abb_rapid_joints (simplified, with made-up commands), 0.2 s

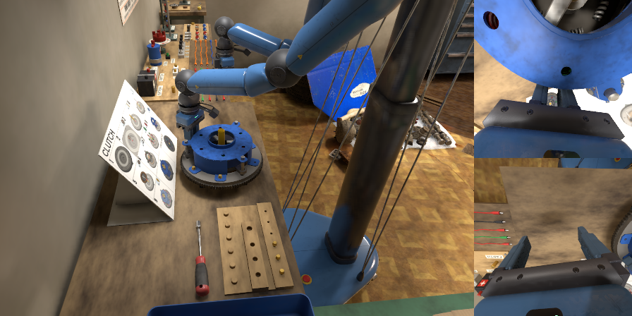R joints 22 -2 108 0 -106 -34, 395 -343 165, 0 0 -100, -20 98 0, 94. L joints -32 33 45 1 -77 -4, 532 -65 89, 0 -1 -100, 58 81 -1, 22. Torso joints 836. Base. Camera 476 855 742, -9 -78 -63, -99 10 1
T_ROB_R: MoveAbsJ [22.1,-1.8,107.9,0.1,-106.4,-33.6], v10, fine, tool0;
T_ROB_R: g_MoveTo 94.0;
T_ROB_L: MoveAbsJ [-31.6,32.8,45.0,0.5,-77.5,-4.1], v10, fine, tool0;
T_ROB_L: g_MoveTo 21.7;
Set_torso [836.2];
Set_base [0.0,0.0,0.0];

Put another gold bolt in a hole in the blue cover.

T_ROB_L: g_MoveTo 26.7;
Set_base [0.1,-0.1,0.0];
